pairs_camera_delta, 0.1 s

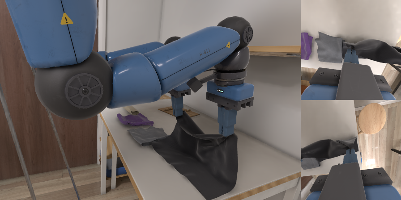R 192 74 441, 9 94 33, 42 26 -87, 2. L 100 44 636, 10 94 33, 42 27 -87, 3. Base. Camera 336, 8 -96 -25

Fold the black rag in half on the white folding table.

R: position x=+19 y=+16 z=+14 rotation rx=-0.2 ry=-0.4 rz=+1.5 grip=-2 | L: position x=+17 y=+16 z=+13 rotation rx=-0.9 ry=-0.5 rz=+1.7 grip=-3 | base forward=+0 left=+0 turn_left=+0.0
